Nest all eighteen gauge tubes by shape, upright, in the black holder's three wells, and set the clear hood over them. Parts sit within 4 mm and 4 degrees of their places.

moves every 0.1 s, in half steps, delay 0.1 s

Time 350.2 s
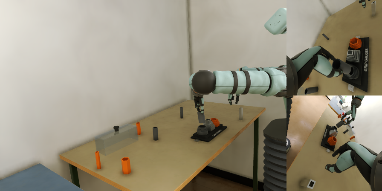C511 R639592596500600500411500454020t513517604i513562605m505537562e729554620 L572588548509599490515489402019t513483604i512439605m505462553e556532457

R561506526500472500500
R542510518499482497500
R524514509499490497500
R512514503
R504512500501498498500
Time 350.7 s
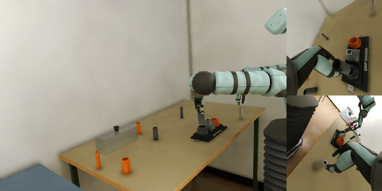C511 R651595602499600500422499438020t513517604i513562605m505537562e740549617 L572589548509599490514488402019t513483604i512439605m505462553e556533457

R504510497
hold
R501500498
hold
hold
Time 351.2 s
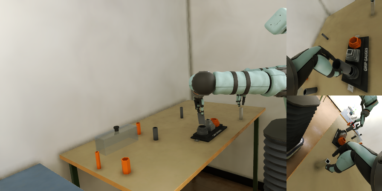C511 R651598602500600500422500437020t513517604i513562605m505537562e741550617 L572589548509599490514489402019t513483604i512439605m505462553e556533457

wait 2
L500498496
R500496496
hold
L499498497
hold
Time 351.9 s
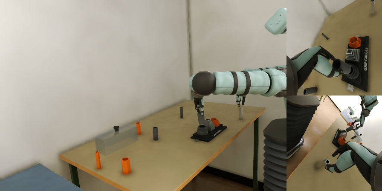C511 R651598602500600500422500437020t513517604i513562605m505537562e740551617 L572589547509599490514489402019t513483604i512439605m505462553e556533457

hold
R501512498500506500500t500501500i500499500 L503506495501500498500
R501528498500512500500t500505499i500495499 L503512493503500499500
R501524498500510500500t500502500i500498500 L503510495503500499500
R501512498t500502500i500498500 L501504498
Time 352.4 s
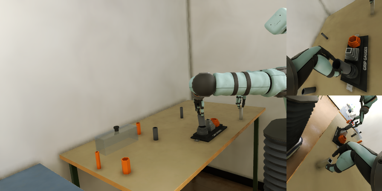C511 R651602602500600500419500442016t513519604i513559605m505537562e741552616 L572591547510599491514489402019t513483604i512439605m505462553e556534456

Rt500505499i501495499m500500499 L501502498
Rt499500500i500499500m500500501 L501502498
R501498498t500504499i500496499m500500499 L500502500
Rt499499501i499501501m500500501 L500502500501500503500
Rt500502500i500499500 L505504494510500511500
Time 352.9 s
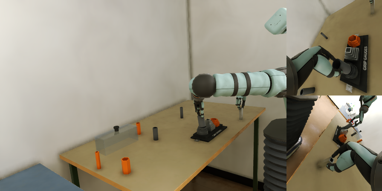C511 R651603602500600500418500442012t513522604i513556605m505537562e741553616 L572593547510599491514490401019t513483604i512439605m505462553e556535456

Rt500505499i500495499m500500499 L513504486520500518500
Rt500499500i500501500m500500501 L510500487516500514500
hold
Rm500500501
hold
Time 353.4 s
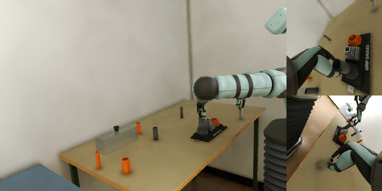C511 R651603602500600500418500442012t513522604i513557605m505536563e741553616 L573594545500600501514501401019t513483604i512439605m505462553e556537452

hold
hold
Rt500505500i500496500 L502508496
R501498498 L504520495t499491498i502510498
Ri500496500 L502528496
